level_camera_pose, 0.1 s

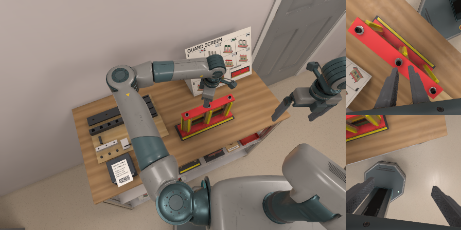R 437 707 353, 0 100 0, 100 0 -1, 128. L 138 849 508, 0 100 0, -30 0 -96, 22. Base. Camera 1084, -3 89 46, 100 3 0
R609677338500600500600500499128 L535712377500600500470500404022 B500500500

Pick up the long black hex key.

L520712372500600500480500402021
